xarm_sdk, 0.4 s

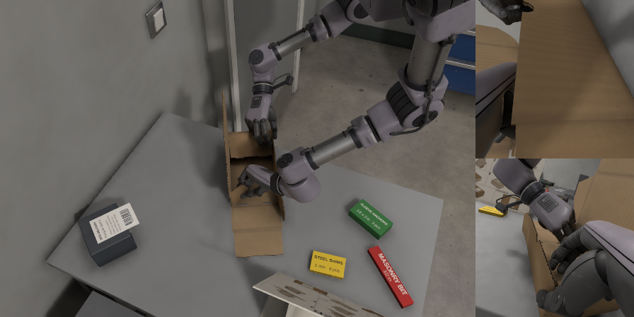R 200 -93 62, -15 46 -87, 62 73 28, 31, tips 19 24 124, 22 68 124, 5 72 123, -12 46 59, -27 38 55. L 317 54 24, 67 -1 -74, -12 99 -12, 0, tips 11 -38 124, 21 -52 126, 5 -49 124, -12 -44 55, -28 -41 51. Base. Camera 424 706 1012, -9 -62 -78, -98 21 -5
right.set_servo_cartesian([200.0, -93.3, 61.9, 162.2, -23.3, 146.8])
right.set_gripper_position(276)
right.move_thumb(18.5, 23.9, 123.5)
right.move_index(22.4, 67.7, 123.5)
right.move_middle(5.0, 72.3, 123.3)
right.move_ring(-12.0, 45.8, 59.1)
right.move_little(-27.1, 37.6, 54.9)
left.set_servo_cartesian([317.2, 53.8, 23.8, -170.9, 41.5, -167.1])
left.set_gripper_position(0)
left.move_thumb(10.8, -38.2, 123.7)
left.move_index(20.9, -52.4, 125.6)
left.move_middle(5.0, -49.2, 123.9)
left.move_ring(-11.8, -43.5, 55.2)
left.move_little(-27.8, -40.6, 50.6)
base.move(0.0, 0.0, 0.0)

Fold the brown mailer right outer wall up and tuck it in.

right.set_servo_cartesian([194.7, -103.6, 47.7, 162.9, -25.7, 157.9])
right.set_gripper_position(603)
right.move_thumb(14.0, 3.9, 123.7)
right.move_index(23.6, 84.1, 124.7)
right.move_middle(5.0, 87.8, 125.3)
right.move_ring(-10.9, 40.3, 68.1)
right.move_little(-27.1, 37.6, 58.9)
left.set_servo_cartesian([311.1, 50.5, 8.5, -170.8, 40.0, -167.9])
left.set_gripper_position(4)
left.move_thumb(20.6, -75.9, 103.9)
left.move_index(18.9, -33.0, 116.3)
left.move_middle(5.0, -34.4, 114.3)
left.move_ring(-11.6, -42.5, 56.1)
left.move_little(-27.6, -40.6, 50.5)
base.move(0.2, 0.0, 0.0)
